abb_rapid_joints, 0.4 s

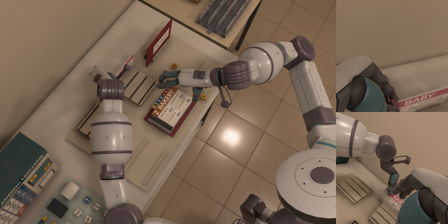R joints 120 47 -58 126 61 -81 50, 694 -62 236, 26 12 -96, 88 39 29, 119, tips 21 -14 152, 30 130 153, 6 130 154. L joints 119 29 -69 78 66 -68 65, 968 25 111, -1 -46 -89, -99 -14 9, 4, tips 22 -45 154, 29 -68 155, 6 -70 155. Torso joints 280. Base. Camera 413 494 1386, 20 -37 -91, -76 -64 9
T_ROB_R: MoveAbsJ [120.5,47.0,-57.6,125.9,61.4,-81.2,50.4], vmax, fine, tool0;
T_ROB_R: g_MoveTo 119.0;
T_ROB_R: Set_thumb [21.3,-13.8,151.8];
T_ROB_R: Set_index [29.7,130.0,153.4];
T_ROB_R: Set_middle [5.9,130.2,154.3];
T_ROB_L: MoveAbsJ [118.9,28.8,-68.7,77.6,65.6,-67.9,65.3], vmax, fine, tool0;
T_ROB_L: g_MoveTo 3.8;
T_ROB_L: Set_thumb [21.5,-44.8,153.6];
T_ROB_L: Set_index [29.4,-68.2,154.6];
T_ROB_L: Set_middle [6.1,-69.7,154.9];
Set_torso [280.0];
Set_base [0.0,0.0,0.0];

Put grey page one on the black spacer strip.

T_ROB_R: MoveAbsJ [119.8,44.3,-58.0,126.9,55.8,-79.1,51.9], vmax, fine, tool0;
T_ROB_R: Set_thumb [21.3,-14.1,151.7];
T_ROB_R: Set_index [29.6,129.3,153.1];
T_ROB_R: Set_middle [5.8,130.5,154.1];
T_ROB_L: MoveAbsJ [121.7,29.3,-68.0,77.6,70.2,-72.4,66.2], vmax, fine, tool0;
T_ROB_L: g_MoveTo 0.0;
T_ROB_L: Set_thumb [22.5,-57.8,149.9];
T_ROB_L: Set_index [29.4,-62.8,152.2];
T_ROB_L: Set_middle [5.9,-65.2,153.4];
Set_base [0.1,-0.1,0.0];
